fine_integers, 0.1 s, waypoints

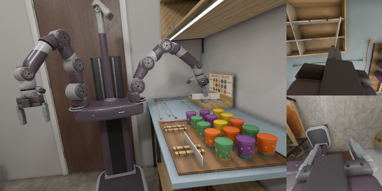R 274 -340 129, 0 0 -100, 0 -100 0, 94. L 65 687 103, 11 25 -96, 93 -36 1, 2. Base. Camera 1031 80 347, -97 15 -20, 17 98 -8
27365,-33990,12948,-31408,-2,10,9400,6503,68741,10344,-24493,-16893,-3495,214,0,0,0

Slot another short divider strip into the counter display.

27455,-34036,12906,-31415,-2,8,9400,1610,73834,9856,-22287,-19216,-3219,15,34,-27,4
